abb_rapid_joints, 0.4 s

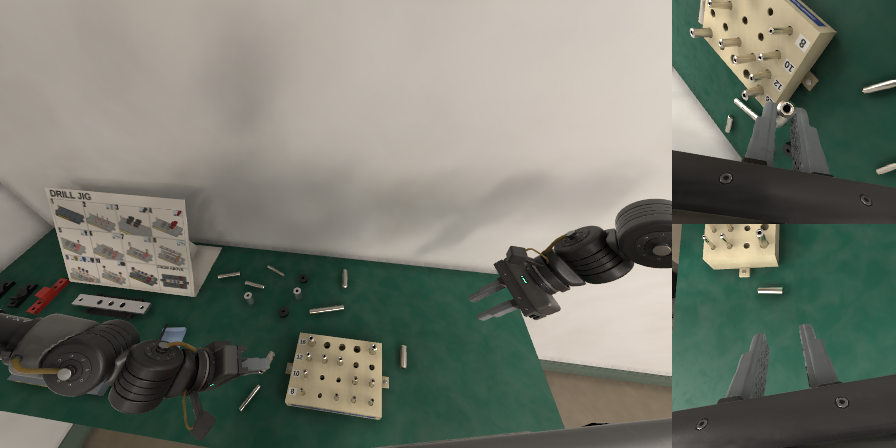R joints 91 80 -107 127 -52 15 -133, 349 -329 210, 0 57 -82, 100 0 0, 30. L joints 73 51 -129 143 -7 -41 -39, 292 141 132, 21 -59 -78, -7 78 -62, 15. Torso joints 851. Base. Camera 129 -5 727, 68 -6 -73, -8 -100 0
T_ROB_R: MoveAbsJ [90.6,80.3,-107.2,127.3,-51.5,14.8,-133.1], vmax, fine, tool0;
T_ROB_R: g_MoveTo 29.8;
T_ROB_L: MoveAbsJ [73.1,51.4,-129.1,142.7,-6.8,-40.9,-38.6], vmax, fine, tool0;
T_ROB_L: g_MoveTo 14.7;
Set_torso [850.6];
Set_base [0.0,0.0,0.0];

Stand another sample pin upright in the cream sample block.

T_ROB_R: MoveAbsJ [90.7,80.3,-107.2,127.4,-51.5,14.8,-133.0], vmax, fine, tool0;
T_ROB_L: MoveAbsJ [81.0,35.0,-122.3,132.4,-21.8,-22.4,21.8], vmax, fine, tool0;
T_ROB_L: g_MoveTo 0.0;
